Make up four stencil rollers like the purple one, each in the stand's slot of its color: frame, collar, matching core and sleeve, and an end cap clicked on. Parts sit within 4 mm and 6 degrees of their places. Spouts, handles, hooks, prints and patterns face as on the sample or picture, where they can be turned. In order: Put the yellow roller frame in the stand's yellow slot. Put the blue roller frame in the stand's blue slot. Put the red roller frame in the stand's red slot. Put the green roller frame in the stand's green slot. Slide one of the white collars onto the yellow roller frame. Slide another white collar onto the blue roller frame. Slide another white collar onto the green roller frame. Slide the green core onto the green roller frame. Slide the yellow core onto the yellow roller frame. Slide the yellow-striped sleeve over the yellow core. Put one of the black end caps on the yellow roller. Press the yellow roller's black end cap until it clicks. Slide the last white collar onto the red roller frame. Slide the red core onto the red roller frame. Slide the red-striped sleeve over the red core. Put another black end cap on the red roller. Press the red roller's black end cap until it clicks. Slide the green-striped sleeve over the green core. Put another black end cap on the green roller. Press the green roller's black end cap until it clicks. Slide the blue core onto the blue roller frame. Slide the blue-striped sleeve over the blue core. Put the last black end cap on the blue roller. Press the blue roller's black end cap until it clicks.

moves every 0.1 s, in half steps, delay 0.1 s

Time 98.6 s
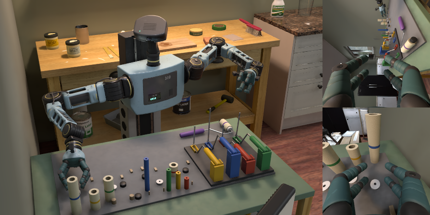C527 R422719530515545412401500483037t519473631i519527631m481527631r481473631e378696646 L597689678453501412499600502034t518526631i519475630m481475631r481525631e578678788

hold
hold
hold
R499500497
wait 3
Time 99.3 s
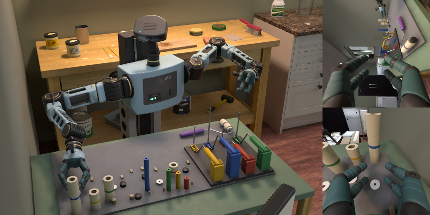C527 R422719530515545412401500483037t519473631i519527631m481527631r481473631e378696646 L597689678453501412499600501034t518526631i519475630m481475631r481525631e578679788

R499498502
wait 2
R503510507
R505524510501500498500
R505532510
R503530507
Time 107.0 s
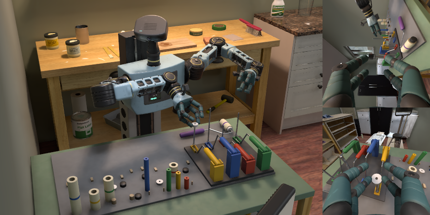C527 R535694602551545426418500443032t519476631i519524631m481520635r481482633e442665603 L597689678453501412499600501034t518526631i519475630m481475631r481525631e578678788

hold
hold
hold
hold
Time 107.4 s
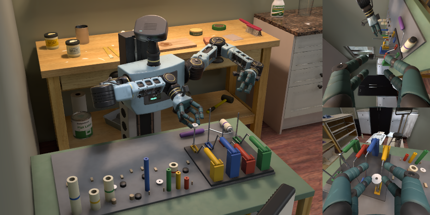C527 R535695602551545427418500443032t519476631i519524631m481520635r481482633e442666603 L597689678453501412499600501034t518526631i519475630m481475631r481525631e578678788

hold
hold
R496498500
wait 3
R496512500
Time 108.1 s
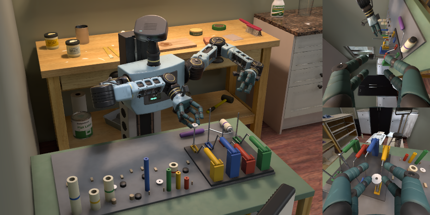C527 R535695602551545427418500443032t519476631i519524631m481520635r481482633e442666603 L597689678453501412499600501034t518526631i519475630m481475631r481525631e578678788

R495526501
R495544501
R495556501
R495564501
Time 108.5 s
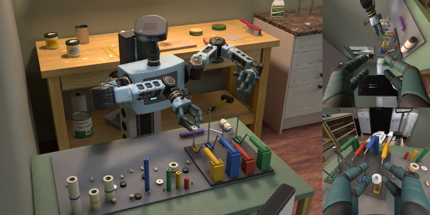C527 R535699602551545427418500443032t519476631i519524631m481520635r481482633e442667602 L597689678453501412499600501034t518526631i519475630m481475631r481525631e578678788

R495568501499500502500
R495566501
R495558501
R496546500
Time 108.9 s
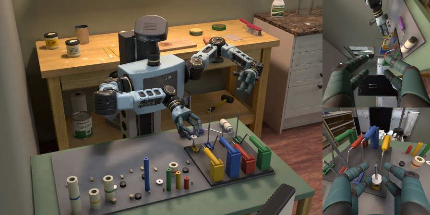C527 R534710602550545426418500443032t519476631i519524631m481520635r481482633e444672601 L597689678453501412499600502034t518526631i519475630m481475631r481525631e578678788

R497532501e505506499
R497518501e504502500
R497508501
hold
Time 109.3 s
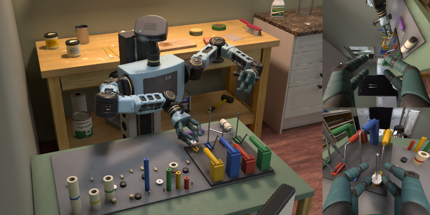C527 R534716602550545426418499443032t519476631i519524631m481520635r481482633e445674600 L597690678453501412499600502034t518526631i519475630m481475631r481525631e578679788

hold
hold
R497498501m500493498r500507498
R497496501m500498499r500502499
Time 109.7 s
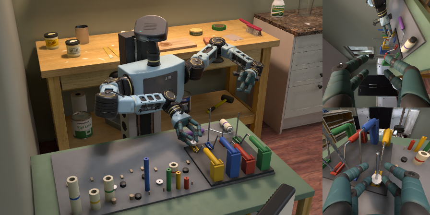C527 R534716602550545426418499443032t519476631i519524631m481520635r481482633e445675600 L597689678453501412499600501034t518526631i519475630m481475631r481525631e578679788

R497490501t500499500i500501500m500501500r500499500
R497484501t500496500i500504500m500503500r500497500
R497470501t500494500i500506500m500505499r500495499
R497454501t500496500i500504500m500513497r500488498
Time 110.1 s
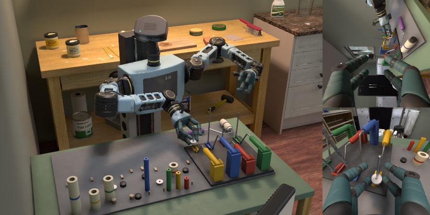C527 R534714602550545426418499443036t519474631i519526631m481522635r481480634e444674600 L597689678453501412499600501034t518526631i519475630m481475631r481525631e578679788

R497426501t500501500i500499500m500508497r500492498
R497398501t500502500i500498500m500503497r500495498
R495378497m500498499r500500499
R488374488m500497499
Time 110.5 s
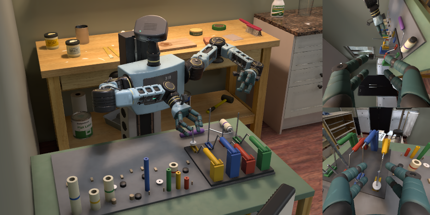C527 R534702602550545426418499443038t519473631i519527631m481530632r481472631e442670601 L597689678453501412499600501034t518526631i519475630m481475631r481525631e578679788

R471404459r500501500
R452446429e415502510
R438490402m500499500
R429520392
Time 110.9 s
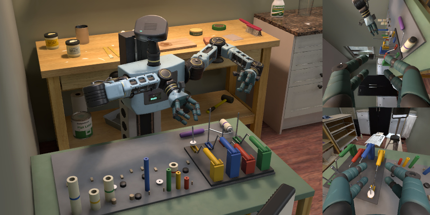C527 R529688594550546427418499443037t519473631i519527631m481528631r481473631e434666603 L597689678453501412499600501034t518526631i519475630m481475631r481525631e578679788

R427534388
R427542388
R427544388
R426546390
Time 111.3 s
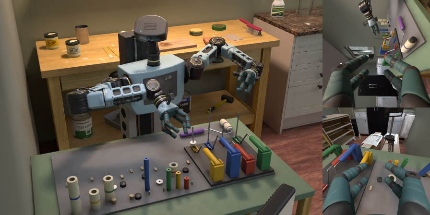C527 R518693576551546427418500443037t519473631i519527631m481527631r481473631e417674605 L597689678453501412499600501034t518526631i519475630m481475631r481525631e578678788

R428546391
R428548394
R435554403
R444560415
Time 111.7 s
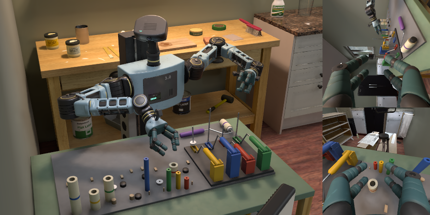C527 R507701558551546427418500443037t519473631i519527631m481527631r481473631e405682610 L597689678453501412499600501034t518526631i519475630m481475631r481525631e578678788

R456570434
R466576452
R480570472e491508507
R489556487e497506501
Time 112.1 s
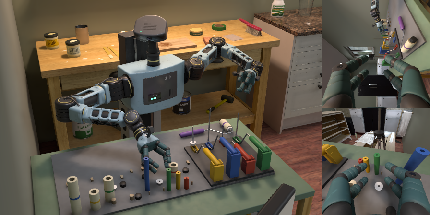C527 R500712547550545427418500443037t519473631i519527631m481527631r481473631e400686613 L597689678453501412499600502034t518526631i519475630m481475631r481525631e578678788

R495534497
R497518501501500498500
hold
hold
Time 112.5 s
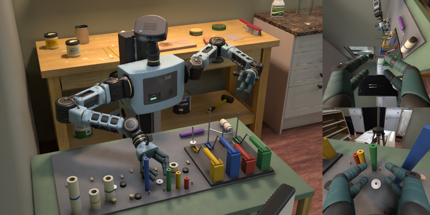C527 R499718545551545427418500443037t519473631i519527631m481527631r481473631e400687613 L597689678453501412499600502034t518526631i519475630m481475631r481525631e578678788

R499498502500500500500
hold
R499506502
R500518504
R500528504
R498530503499500502500
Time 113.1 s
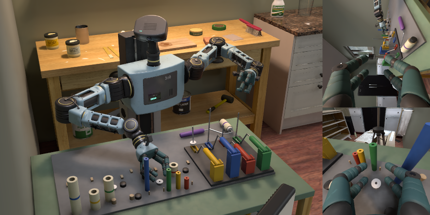C527 R499720546551545427418500443037t519473631i519527631m481527631r481473631e400687613 L597689678453501412499600501034t518526631i519475630m481475631r481525631e578678788

R498526503
hold
hold
hold
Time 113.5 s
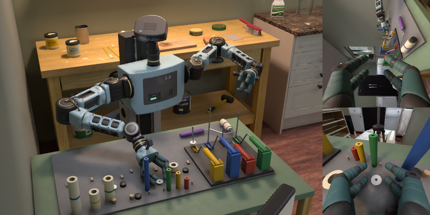C527 R499724546550545426418499443037t519473631i519527631m481527631r481473631e400688613 L597689678453501412499600502034t518526631i519475630m481475631r481525631e578678788

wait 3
Rt500503500i500497500m500493501r500507501
hold
Rm500493501r500507501
Rm500492500r500508500
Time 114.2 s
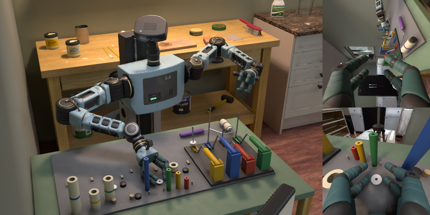C527 R499724546550545426418499443034t519475631i519525631m481523632r481477632e400688613 L597689678453501412499600502034t518526631i519475630m481475631r481525631e578678788

Rm500491499r500509499
Rm500491499r500509499
Rm500490499r500510499
hold
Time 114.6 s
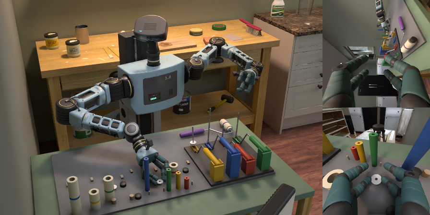C527 R499724546550545426418499443032t519476631i519524631m481519633r481481633e400688613 L597689678453501412499600502034t518526631i519475630m481475631r481525631e578678788

Rm500490498r500510498
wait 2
R500482500
R499462502
R505430508
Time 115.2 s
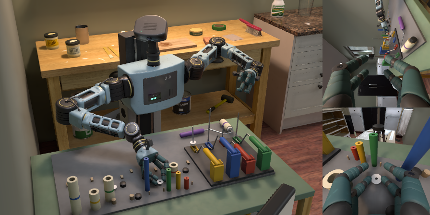C527 R499724546550545427418499443032t519476631i519524631m481518634r481482634e400688613 L597689678453501412499600502034t518526631i519475630m481475631r481525631e578678788

R512406519501502498500
R530398539500504500500
R550402560500506500500e535466477
R565416579500506500500e551458470
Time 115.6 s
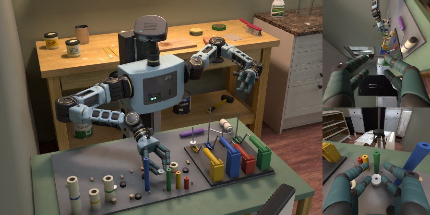C527 R501711548550545426417500444032t519476631i519524631m481518634r481482634e401685613 L597689678453501412499600501034t518526631i519475630m481475631r481525631e578678788

R573426588500506500500
R575432592500508500500
R577434593500508500500
R579436594498508499500
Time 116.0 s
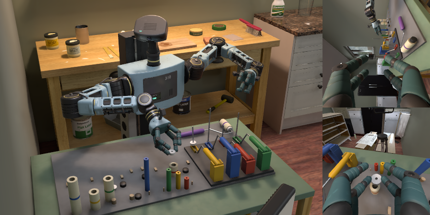C527 R512698562547546424415500447032t519476631i519524631m481518634r481482634e410679608 L597689678453501412499600502034t518526631i519475630m481475631r481525631e578678788

R578436596498506499500
R578436596498506499500e610438487
R576436595501508498500e613434498
R576436595501508498500
